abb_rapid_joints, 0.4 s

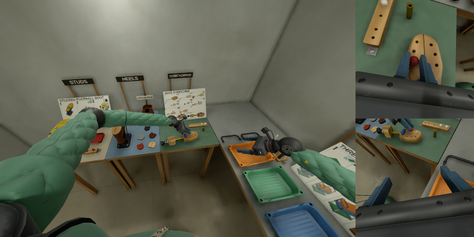R joints 2 68 -19 126 -101 42 -23, 618 -315 240, 44 63 -64, 82 -57 0, 104. L joints 70 32 -103 82 -74 24 -43, 848 11 55, 21 -68 -71, -96 -29 -1, 21. Torso joints 818. Base. Camera 145 8 824, 74 11 -66, 14 -99 0
T_ROB_R: MoveAbsJ [2.3,67.8,-19.2,125.8,-100.8,42.3,-22.5], vmax, fine, tool0;
T_ROB_R: g_MoveTo 103.9;
T_ROB_L: MoveAbsJ [69.6,32.1,-103.2,81.9,-73.6,23.6,-42.7], vmax, fine, tool0;
T_ROB_L: g_MoveTo 20.6;
Set_torso [817.6];
Set_base [0.0,0.0,0.0];

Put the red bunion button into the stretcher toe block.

T_ROB_R: MoveAbsJ [2.3,67.9,-19.1,125.9,-100.8,42.2,-22.5], vmax, fine, tool0;
T_ROB_L: MoveAbsJ [69.3,32.1,-102.8,81.7,-73.0,24.2,-43.5], vmax, fine, tool0;
T_ROB_L: g_MoveTo 35.6;
